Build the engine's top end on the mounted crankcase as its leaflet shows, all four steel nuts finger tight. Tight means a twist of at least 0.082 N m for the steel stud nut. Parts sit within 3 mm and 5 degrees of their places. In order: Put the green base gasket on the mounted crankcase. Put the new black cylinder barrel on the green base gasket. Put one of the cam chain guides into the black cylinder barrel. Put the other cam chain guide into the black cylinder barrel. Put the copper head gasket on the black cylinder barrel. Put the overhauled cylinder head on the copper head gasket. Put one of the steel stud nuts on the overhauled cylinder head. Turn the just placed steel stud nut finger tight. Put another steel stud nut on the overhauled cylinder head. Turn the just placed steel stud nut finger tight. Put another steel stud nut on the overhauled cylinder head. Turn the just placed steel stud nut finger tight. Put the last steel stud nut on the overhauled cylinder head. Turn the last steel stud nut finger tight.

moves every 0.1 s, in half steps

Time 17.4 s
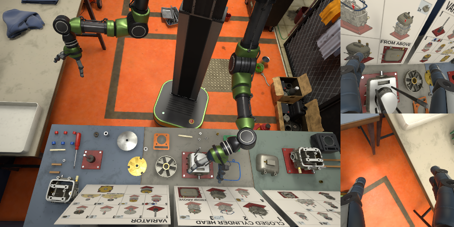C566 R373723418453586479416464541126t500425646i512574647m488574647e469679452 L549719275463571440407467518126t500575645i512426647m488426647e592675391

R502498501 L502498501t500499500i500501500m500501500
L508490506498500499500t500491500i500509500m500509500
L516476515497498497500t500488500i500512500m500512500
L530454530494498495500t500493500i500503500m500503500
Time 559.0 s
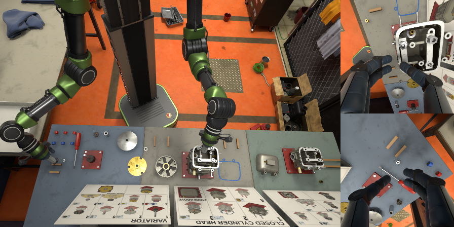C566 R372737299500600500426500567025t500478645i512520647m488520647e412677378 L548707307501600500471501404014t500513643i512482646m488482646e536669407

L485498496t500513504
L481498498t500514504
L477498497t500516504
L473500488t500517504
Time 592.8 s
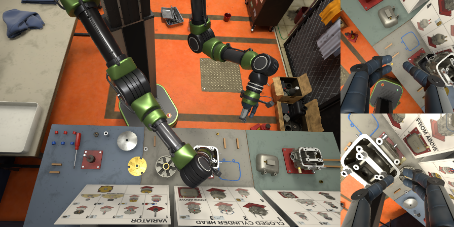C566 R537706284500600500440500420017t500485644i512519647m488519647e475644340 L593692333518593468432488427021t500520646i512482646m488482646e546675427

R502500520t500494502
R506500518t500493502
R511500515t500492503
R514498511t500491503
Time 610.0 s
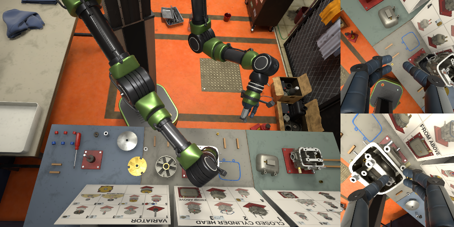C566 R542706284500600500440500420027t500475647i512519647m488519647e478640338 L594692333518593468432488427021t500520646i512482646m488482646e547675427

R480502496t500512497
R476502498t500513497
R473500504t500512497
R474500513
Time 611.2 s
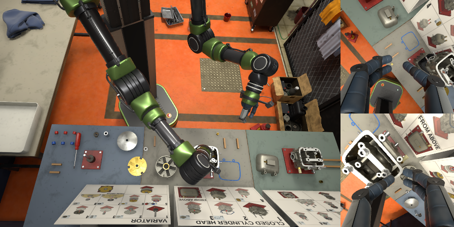C566 R537707286500600500440500420016t500486644i512519647m488519647e474646341 L593692332518593468432488427021t500520646i512482646m488482646e546675427

R512500510t500488503
R515498507t500486504
R517498504t500485504
R519496502t500484504
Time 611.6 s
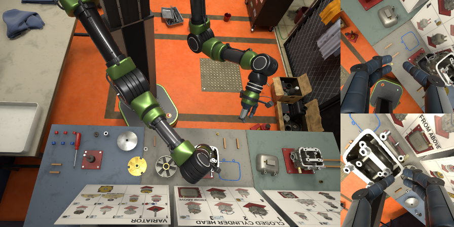C566 R537706287500600500440500420016t500486644i512519647m488519647e475646341 L593692332518593468432488427021t500520646i512482646m488482646e547675427

R523496501t500482504
R524496499t500481504
R527496496t500480504
R528496492t500479504
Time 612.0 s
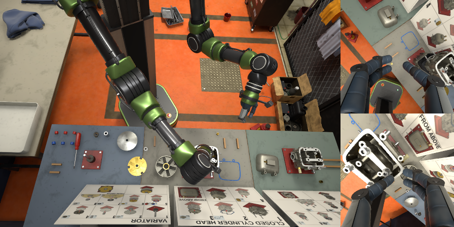C566 R537706287499600501441500420017t500485644i512519647m488519647e476644340 L592692333518593468432488427021t500520646i512482646m488482646e547675427

R529496490t500478504
R530496488t500478504
R530498488t500478504
R530500488t500477504
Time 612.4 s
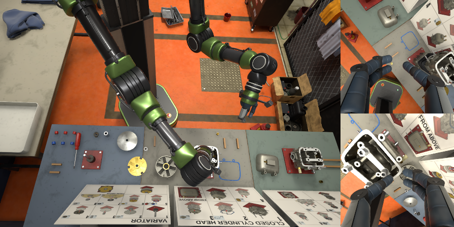C566 R537706286499600501441500419019t500483644i512519647m488519647e477641338 L592691333518593468432488427021t500520646i512482646m488482646e547675426

R529500490
R521504499t500475504
R508508509
R496504515t500478503
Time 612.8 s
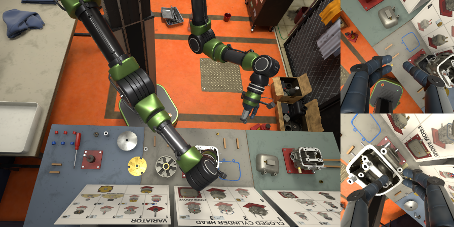C566 R542707283500600501441501419035t500467648i512519647m488519647e478639337 L595693332518593468433488427021t500520646i512482646m488482646e547675427

R485496509t500499500
R482496503t500514498
R483498499t500518498
R484500500t500517497
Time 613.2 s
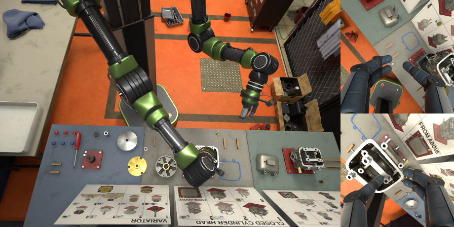C566 R540707284501600500441500420037t500465648i512519647m488519647e477641338 L594692334518593468432488427021t500520646i512482646m488482646e547675427

R485500503500500500500t500519497
R482500506t500522496
R481500508t500523495
R482500509t500524494
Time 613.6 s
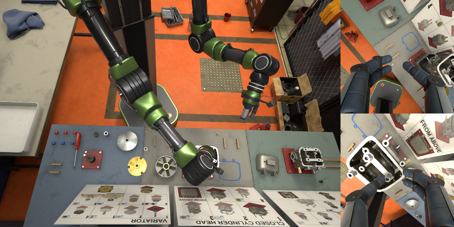C566 R540707286501600500441501420033t500469648i512519647m488519647e475645340 L594692333518593468432488427021t500520646i512482646m488482646e547675427

R486500507t500525493
R495498503t500524492
R504496498t500518493
R507498504t500502499
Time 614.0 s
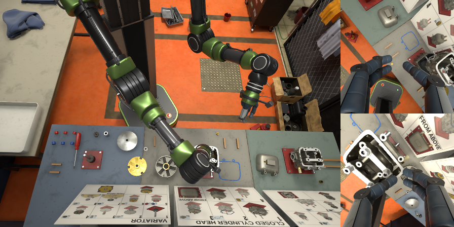C566 R538707287501600500440501420008t500494640i512519647m488519647e474646341 L593692332518593468432488427021t500520646i512482646m488482646e546675427

R508498506t500490504
R505496509t500487505
R505496507t500485505
R508496506t500483506
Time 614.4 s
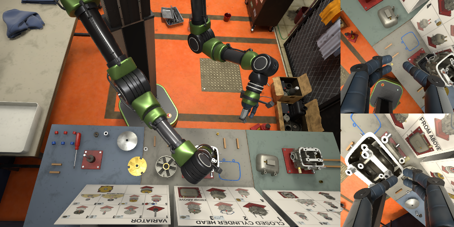C566 R538706287501600500440500420010t500492641i512519647m488519647e475646341 L593692332518593468432488427021t500520646i512482646m488482646e546675427

R510498503t500481506
R515498504t500479506
R523500513t500478506
R529504521t500476506
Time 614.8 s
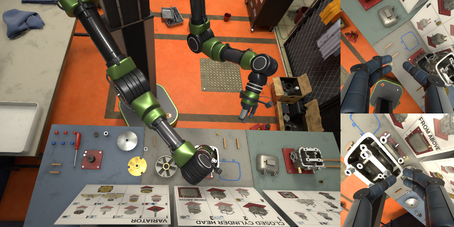C566 R538706286500600500440500420012t500490642i512519647m488519647e475645341 L593692332518593468432488427021t500520646i512482646m488482646e546675427

R529504524t500474506
Rt500470506
Rt500466507
Rt500463507
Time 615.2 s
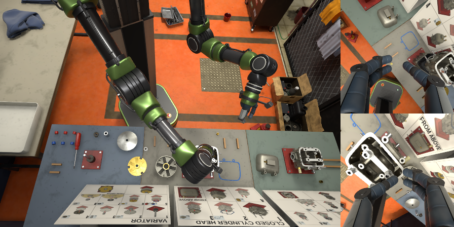C566 R539706287500600500440500420009t500493641i512519647m488519647e476645341 L592692332518593468432488427021t500520646i512482646m488482646e547675427

R524502517t500460507
Rt500457507
R520502514t500456507
R511502509t500455507
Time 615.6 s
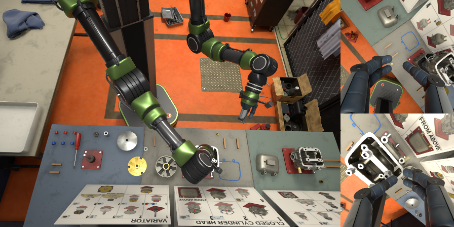C566 R538706286500600500440500420011t500491642i512519647m488519647e476645341 L592692332518593468432488427021t500520646i512482646m488482646e547675427

R501502506t500455507
R495502503
R490504502t500460504
R490504502
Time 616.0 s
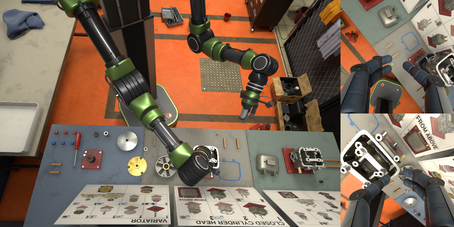C566 R536706285500600500441501420033t500469648i512519647m488519647e474646341 L593692333518593468432488427021t500520646i512482646m488482646e547675427

R496504502
Rt500500499
Rt500524499
Rt500528498
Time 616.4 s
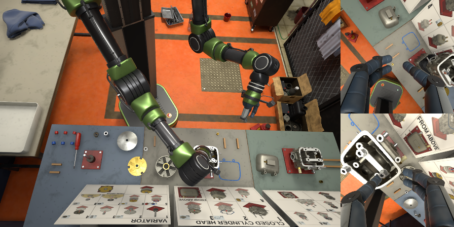C566 R536707285500600500441500419039t500463648i512519647m488519647e474646341 L594692333518593468432488427021t500520646i512482646m488482646e547675427

Rt500521498
Rt500517497
Rt500512497
R499498504t500505499
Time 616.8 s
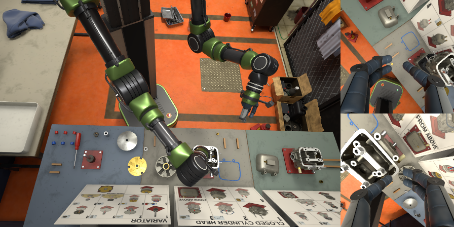C566 R535707285501600500440500420019t500483645i512519647m488519647e473646341 L593692333518593468432488427021t500520646i512482646m488482646e546675427

R499500514t500499500
R503502525
R510502529
R518498525t500498500
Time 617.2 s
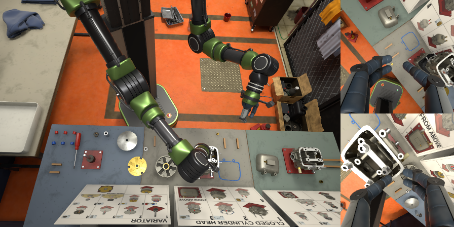C566 R537707288501600500440500420021t500481645i512519647m488519647e473649343 L594692333518593468432488427021t500520646i512482646m488482646e546675427

R526498519t500499500
R531498510500496500500
R529500506500488500500
R523498506500478500500
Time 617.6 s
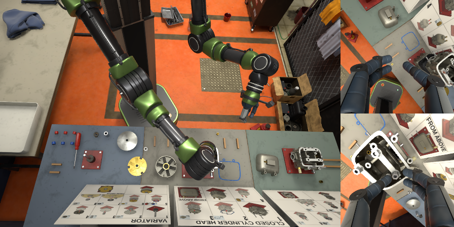C566 R541707290500600500442500418022t500480645i512519647m488519647e476646343 L594692333518593468432488427021t500520646i512482646m488482646e547675427

R513498506500476500500
R503496505498478499500
R497498503
hold
